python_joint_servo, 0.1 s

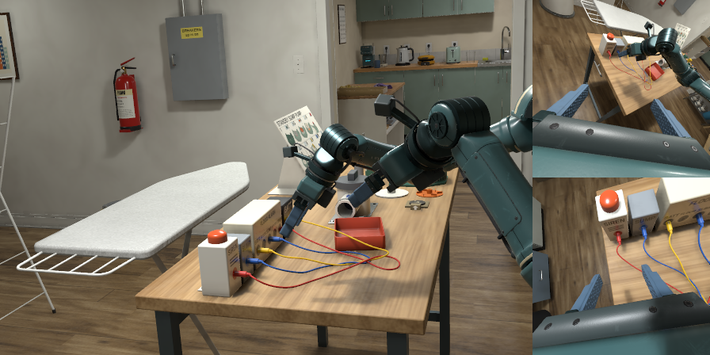R joints 63 30 -54 92 -142 95 57, 603 -188 1014, 52 -13 -85, -23 -97 0, 70. L joints 50 48 -22 126 -93 76 17, 435 118 1173, 40 -74 -54, -76 -60 26, 110. Torso joints 430. Base. Camera 521 1094 1415, 10 -97 -22, -99 -8 -7
right.servo_j([1.104, 0.522, -0.947, 1.612, -2.486, 1.658, 1.003])
right.gripper.move(0.070)
left.servo_j([0.873, 0.831, -0.386, 2.192, -1.618, 1.327, 0.302])
left.gripper.move(0.110)
torso.move(0.430)
base.move(0.000, 0.000, 0.000)

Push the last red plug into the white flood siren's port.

finish()
